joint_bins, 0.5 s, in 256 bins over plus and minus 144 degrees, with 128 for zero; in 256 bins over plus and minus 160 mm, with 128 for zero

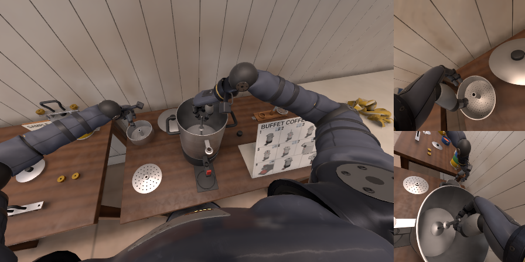R joints 56 54 -52 128 72 -72 12, 439 -132 1025, 0 0 -100, 60 80 0, 1, tips 15 36 124, 16 58 126, 7 45 63, -10 43 56, -22 42 51. L joints 70 40 -88 90 40 -61 67, 630 187 882, 0 0 -100, -100 -6 0, 42, tips 15 -18 125, 24 -76 125, 6 -75 125, -10 -41 66, -21 -39 60. Torso joints 730. Base. Camera 119 -20 1429, 54 -15 -83, -27 -96 0

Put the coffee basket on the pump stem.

128 128 128 128 128 128 128 35 128 121 128 127 134 128 128 127 132 128 127 133 127 127 131 128 128 128 128 128 128 128 111 128 128 128 128 128 128 128 128 128 128 128 128 128 128 128 128 128 128 128
